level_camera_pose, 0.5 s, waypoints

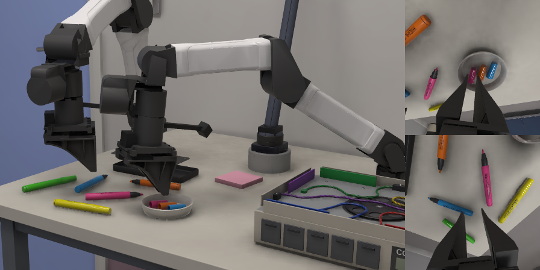R -221 387 1324, 0 100 2, 17 2 -99, 34. L -71 411 1240, -10 99 -4, 46 0 -89, 17. Camera 452, 0 24 97, 100 -1 0
R445597581500600502517502401034 L482603560490599496546500411017

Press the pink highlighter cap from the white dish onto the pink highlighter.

L481608559491599495547500412017
